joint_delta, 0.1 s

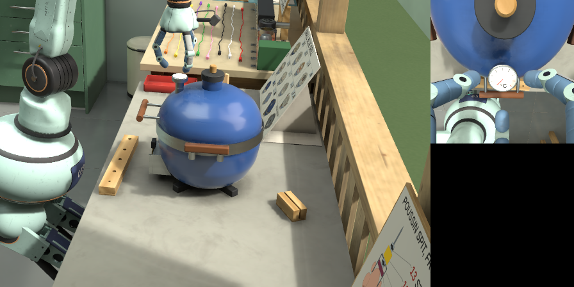R joints 26 -8 96 6 81 92, 343 -146 339, 4 0 -100, -48 -88 -1, 56, tips 0 -36 146, 31 18 146, -31 18 146. Torso joints 160. Base. Camera 471 -1677 901, -1 89 -46, 100 4 6

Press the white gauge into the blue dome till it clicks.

R505502443500556501501t500500499i500500500m500500500 B500500500
